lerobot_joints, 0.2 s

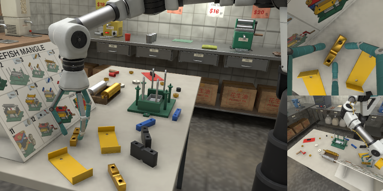R joints 84 31 -107 61 -85 70 40, 640 -181 26, -1 0 -100, -98 18 0, 52, tips 0 -33 200, 28 16 199, -28 16 199. Torso joints 451. Base. Camera 628 553 413, -25 -91 -34, -97 24 6
{"j1.pos": 83.6, "j2.pos": 30.9, "j3.pos": -106.6, "j4.pos": 60.7, "j5.pos": -85.4, "j6.pos": 70.0, "j7.pos": 40.3, "grip.pos": 30, "thumb_x.pos": 0.0, "thumb_y.pos": -32.5, "thumb_z.pos": 199.6, "index_x.pos": 28.4, "index_y.pos": 16.1, "index_z.pos": 199.0, "middle_x.pos": -28.1, "middle_y.pos": 16.0, "middle_z.pos": 199.2, "t1.pos": 450.6, "forward.pos": 0.0, "left.pos": 0.0, "turn_left.pos": 0.0}

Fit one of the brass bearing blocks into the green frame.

{"j1.pos": 82.2, "j2.pos": 30.3, "j3.pos": -106.7, "j4.pos": 59.6, "j5.pos": -85.8, "j6.pos": 68.7, "j7.pos": 39.9, "grip.pos": 30, "thumb_x.pos": 0.0, "thumb_y.pos": -31.8, "thumb_z.pos": 199.6, "index_x.pos": 27.8, "index_y.pos": 15.9, "index_z.pos": 199.0, "middle_x.pos": -27.8, "middle_y.pos": 15.9, "middle_z.pos": 199.2, "t1.pos": 453.6, "forward.pos": 0.1, "left.pos": 0.0, "turn_left.pos": 0.0}
